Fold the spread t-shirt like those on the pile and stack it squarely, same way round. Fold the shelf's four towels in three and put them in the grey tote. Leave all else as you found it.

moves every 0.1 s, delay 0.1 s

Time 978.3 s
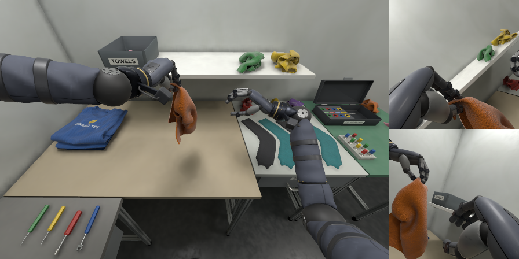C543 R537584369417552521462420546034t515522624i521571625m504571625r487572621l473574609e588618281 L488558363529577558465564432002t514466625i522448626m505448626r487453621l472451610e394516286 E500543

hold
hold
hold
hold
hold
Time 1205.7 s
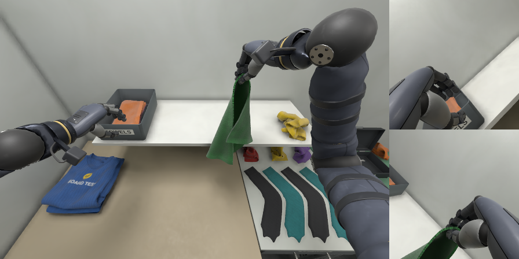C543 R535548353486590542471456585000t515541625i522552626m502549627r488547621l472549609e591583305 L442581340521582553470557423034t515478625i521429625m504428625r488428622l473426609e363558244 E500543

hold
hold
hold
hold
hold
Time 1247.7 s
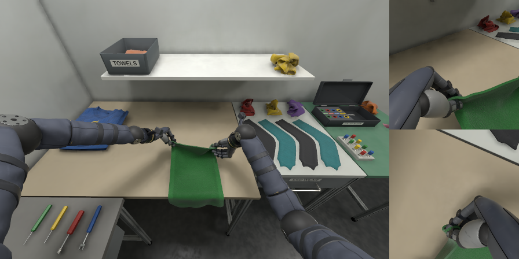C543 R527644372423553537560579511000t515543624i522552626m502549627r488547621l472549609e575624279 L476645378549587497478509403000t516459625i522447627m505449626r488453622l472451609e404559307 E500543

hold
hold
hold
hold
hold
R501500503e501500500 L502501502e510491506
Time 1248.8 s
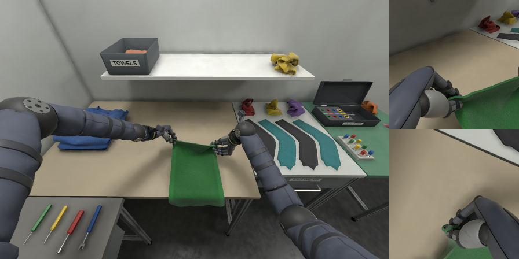C543 R528645377423553536560579511000t515543624i522552626m502549627r488547621l472549609e574622283 L477645383549587497478509403000t516459625i522447627m505449626r488453622l472451609e416552313 E500543

R502501514 L501502514e510507503
R502500509501500500500e503493507 L501501509e506506502
R501500504e505495503 Le502503501
Re502498501 L501499501
hold
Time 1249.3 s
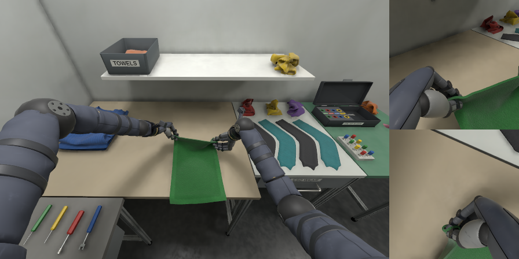C543 R530645384423552537560579512000t515543624i522552626m502549627r488547621l472549609e574618287 L478646389549587497478509403000t516459625i522447627m505449626r488453622l472451609e422555315 E500543

R500500500
R500500500
hold
hold
hold
hold
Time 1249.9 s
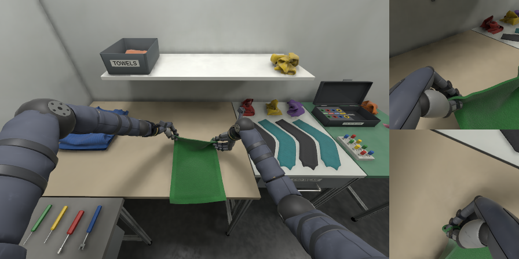C543 R530645384423552537560579512000t515543624i522552626m502549627r488547621l472549609e574618287 L478646389549587497478509403000t516459625i522447627m505449626r488453622l472451609e422555315 E500543

hold
R500500498499501500500 L500501496502501500500
R500500496499502500500 L501501492504501500500
R500500494498503501500 L501502486507502500500
R500500491497504502500 L501501482510503500500
R500501489497505502500 L500500480513504500500e454554467
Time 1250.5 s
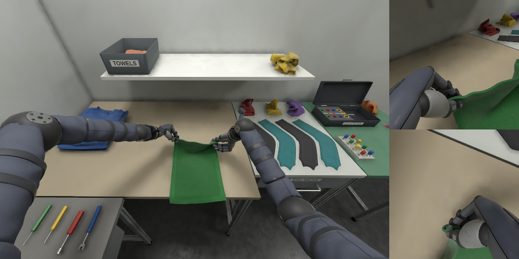C543 R530646382424552538559580508000t515543624i522552626m502549627r488547621l472549609e574619286 L479647385549587503476516404000t516459625i522447627m505449626r488453622l472451609e412561311 E500543

R501502489497506501500 L500499481514504499500e464554464
R502502488496507501500 L501499481515504499500e474553463
R501503487495507502500 L501501480516504500500e482551462
R500504487496506502500 L501502480517504499500e489548462
R499504487496506501500 L501503480516504499500e495545462
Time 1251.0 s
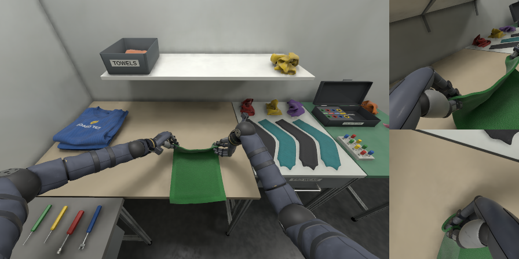C543 R530647376427553543556582495000t515543624i522552626m502549627r488547621l472549609e574622282 L478647375549584522469541414000t516459625i522446627m505449626r488453622l472451609e394589292 E500543

R500505486496506501500 L502505480516504499500e500543462
R500505487496506502500 L502506481516504499500e504541463
R500507486496506501500 L503507481516505499500
R500506487496506501500 L502508482516505499500
R500508486496507501500 L502510482516504499500
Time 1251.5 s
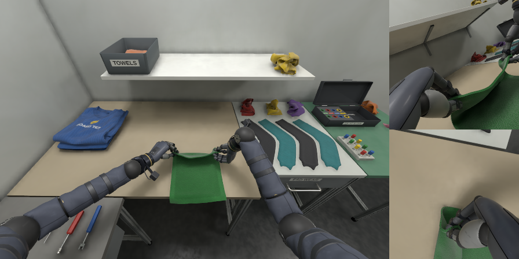C543 R530649369430554547554583484000t515543624i522552626m502549627r488547621l472549609e573626277 L478649367552575541464562430000t516459625i522446627m505449626r488453622l472451609e394610272 E500543

R500511485496507501500 L501512482515504500500
R500513484496506501500 L501514481514504500500
R501513484496506501500 L501515481513503499500
R501513485497505501500 L502515483510502499500
R500513487498503501500 L501512487506502500500
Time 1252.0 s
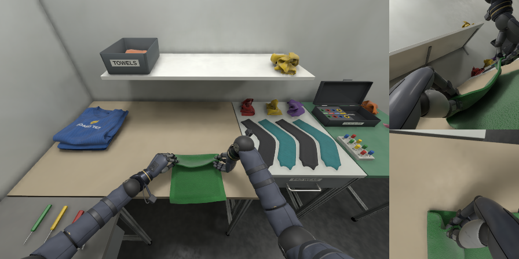C543 R530655361435556551550582472000t515543624i522552626m502549627r488547621l472549609e572630271 L479655357556562556460579452000t516459625i522446627m505448626r488453622l472451609e402625255 E500543

R500508492499502500500 L501508492503501500500
R500503497500501500500
hold
hold
R501501496 L500501499
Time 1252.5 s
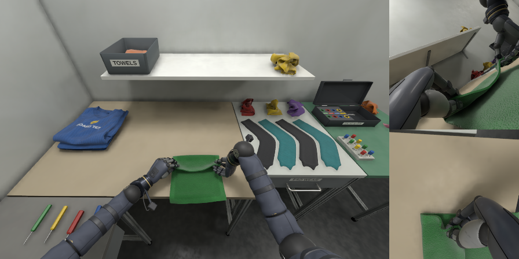C543 R530659357436557553548582469000t515543624i522552626m502549627r488547621l472549609e571632267 L479659353557558559460581458000t516459625i522446627m505448626r488453622l472451609e406628250 E500543

R501502491 L499502498
R501502489e506502491 L499502497
R501500490 L499501498
R501501493
hold
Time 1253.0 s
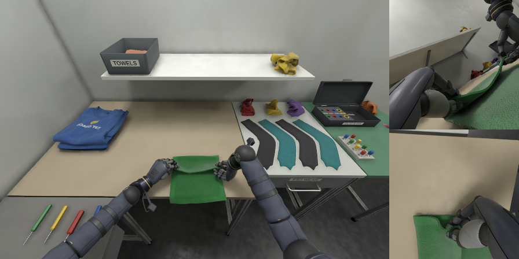C543 R531660353437557553548582469000t515543624i522552626m502549627r488547621l472549609e573633263 L479660353557558558460581458000t516459625i522446627m505448626r488453622l472451609e405628250 E500543

L500500499
hold
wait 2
R500499500t504529485i498484492m503491494r499503501l500502500 Lt503467484i497520491m500508495r500498500l500498500
Rt501510494i499497497m502504499r499507501l499508501 L500499500t501486493i499503498m499498497r499490501l499492501
R500499500t500490500i500510500m501514500r499515501l499514501 Lt499507499i499492499m499490499r500486500l499485501
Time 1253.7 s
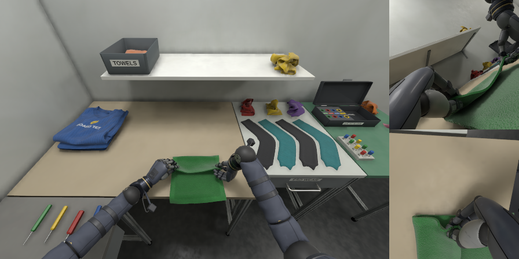C543 R531660353436557552548582469000t515543624i521552626m502549627r488547621l472549609e573633263 L479660352557558558460581458000t516459625i522446627m505448626r488453622l472451609e405628249 E500543

R501499500t500483501i501512501m500517500r500517500l500518500 L499499500t499514499i499488499m500486500r500484500l499484500
R504499498t501481501i500513500m502513498 L497499498t499517500i498487499m501486501l501488499
R508499495t501488501i500508500r501507499l501506499 L493499495t500512500i499492499m500492500r500493500
R512499492t500496500i500503499m502501499l501502500 L489499492t500504500i499498500m500498500l501497500
R516498490t500501500 L485498490m500501500
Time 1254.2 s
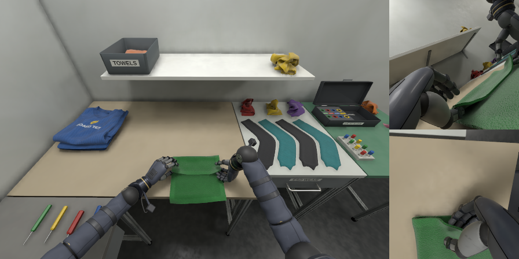C543 R532659352437557553548582469023t515528624i521565626m503566626r487565622l472568609e574633261 L478659352557558558460581458023t515472624i521434626m504433625r487436622l472433609e404628248 E500543

R520497487i500499500m500499500 L481497487t500499500l500499500
R522493485 L479495485
R520488483 L480490483
R516484483 L484487483
R509489489 L491491489
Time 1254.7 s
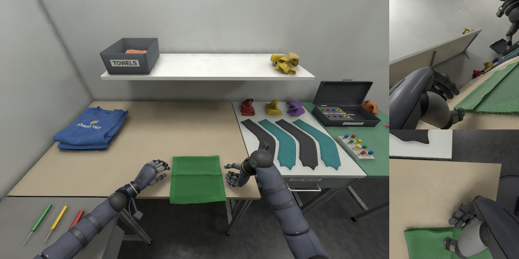C543 R543656345437557553548582469024t515527624i521566625m504566625r488566621l473569610e581633254 L467657344557558558460581458025t515473624i521433626m504433625r487433622l472431609e396623241 E500543

hold
hold
R500500501 L500501501
hold
hold
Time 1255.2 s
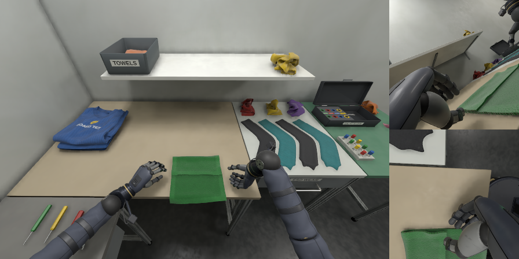C543 R545653342437557553548582469024t515527624i521566625m504566625r488566621l473569610e583633252 L465654342557558558460581458025t515473624i521433626m504433625r487433622l472431609e394622238 E500543

R500498499502499498500t500499500i500501500m500501500r500501500l500501500 L500499498t500509500i500491500m500491500r500491500l500491500
R500497498504498496500 L501498496501499500500t500513500i500487500m500487500r500490500l500487500
R499495496506496494500 L501496493501497500500r500489500
R499493494508495492500e511497493 L502495490501496499500r500493499
R500492493510494489500 L503494488502496499500
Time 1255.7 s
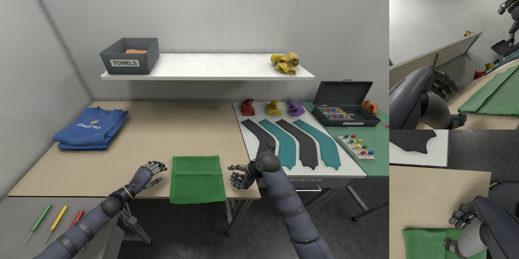C543 R545652341438557553553581475026t515526624i521567625m504567625r488567621l473570610e584633251 L465654340555558560461582458046t515484624i521422626m504422625r487424622l472420609e394622235 E500543

R500492492512493488500 L503494487502495499500
R499492491512493488500 L503494488501495499500
R499493491512493488500 L503495488501495499500
R499493491512493488500 L503496487502495498500
R498494491512493488500 L503496487502495498500
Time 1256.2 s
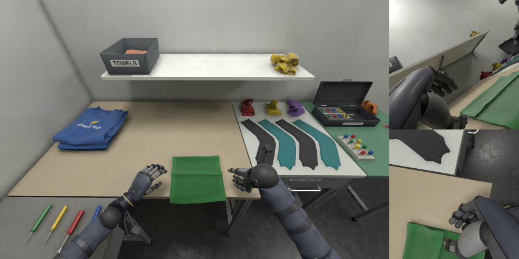C543 R545648337444559558572570499026t515526624i521567625m504567625r488567621l473570610e591632245 L466651334551555566466583456051t515486624i521421626m504420625r487420621l472418609e399625224 E500543

R499495491512493487500 L504496487502495499500
R499496491512493487500 L504497488502495499500
R499498491512493488500e514494487 L504499488502495499500
R499498491512493488500 L503499488502495499500
R499499490511493487500 L504499487502495499500
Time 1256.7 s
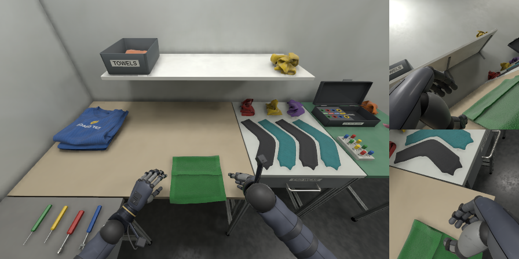C543 R544645332449558564584548523026t515526624i521567625m504567625r488567621l473570610e597629238 L468649327546551573473586457051t515486624i521420626m504420625r487420621l472418609e408627212 E500543

R498500490510493487500 L504500487502495499500
R498501490509493486500 L504502487502496499500
R497501489508493485500 L504502486502496499500
R496502489508493485500e508495493 L505502485502496499500
R496503488508493485500 L505503485503495498500
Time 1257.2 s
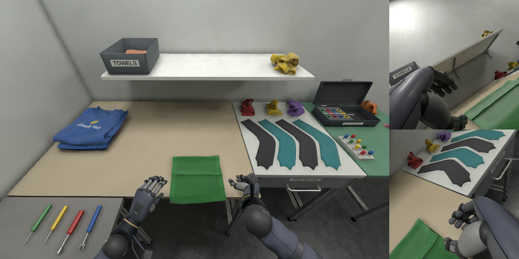C543 R544645327456558568589519541026t515526624i521567625m504567625r488567621l473570610e601627232 L469649320540548578478588458051t515486624i521420626m504420625r487420621l472418609e418627202 E500543

R496504488508493485500 L506504485503495498500
R495505488508493485500 L506505485502496499500
R495505488508493485500 L506505486502496499500
R495506488508493485500 L505506486503496499500
R494506488509492485500 L506507487503496499500
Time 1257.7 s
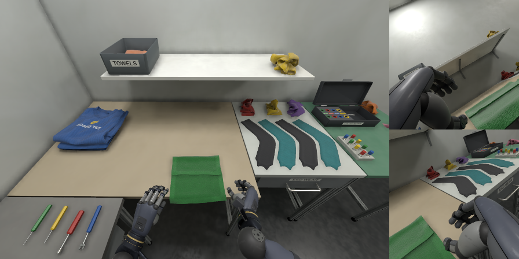C543 R541647321463560571585490553026t515526624i521567625m504567625r488567621l473570610e603625228 L472651313535544583483590460051t515486624i521420626m504420625r487420621l472418609e430626192 E500543

R494506488508493485500e505497498 L506507488502495499500
R495506489508493485500 L506506490502495499500
R495507491508493485500 L505507492502496499500
R495508491508493485500 L504507494502496499500e509499498
R495507491508493485500 L504507495502496499500e507500500
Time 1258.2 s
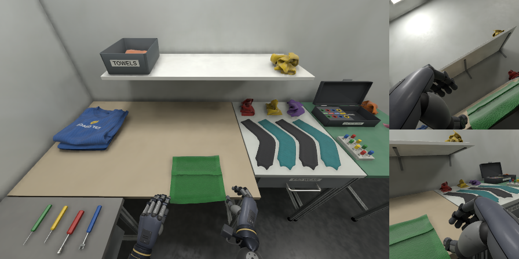C543 R539650315470558575569459559026t515526624i521567625m504567625r488567621l473570610e605623226 L475654307528539588488592463051t515486624i521420626m504420625r487420621l472418609e441624187 E500543

R495507492506493484500 L504507496502496499500e507501502
R496508493504493484500 L504508498502497500500e507502503
R496510494504493484500 L504509499501497500500e506503504
R496511494504493483500 L504510499501497500500e505503504
R496512494503493483500 L503510499502497500500e505504505
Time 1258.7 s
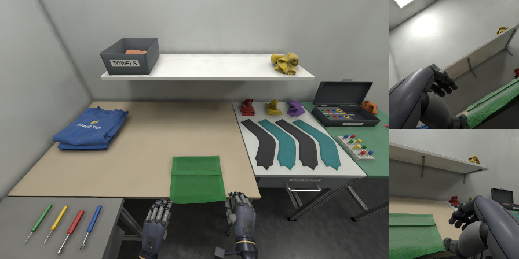C543 R537655311477558578545435561026t515526624i521567625m504567625r488567621l473570610e607623226 L476658304522535591491594466051t515486624i521420626m504420625r487420621l472418609e444625188 E500543

R495514494503493483500 L503512499501496500500e505504506
R495515495503493483500 L503513499501496499500e504504507
R496515495503493484500 L503512499501497499500e504504507
R496514496503493485500 L503511500501497500500e503505507
R497513496503494487500 L502510500e501504507
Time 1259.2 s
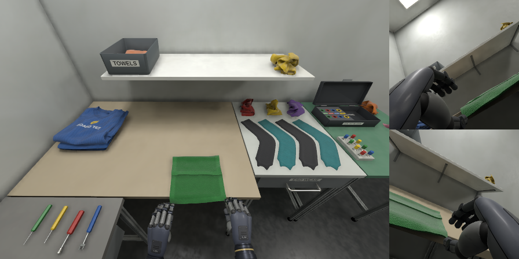C543 R534663308486559580511421560026t515526624i521567625m504567625r488567621l473570610e607622228 L478665304516533593495595468051t515486624i521420626m504420625r487420621l472418609e447627192 E500543

R498509497502496490500 L501508500501498500500e499503506
R498506498501497494500 L501506500e498503504
R499503500501499497500 Le498502502
R500501500
R500500500500500500500
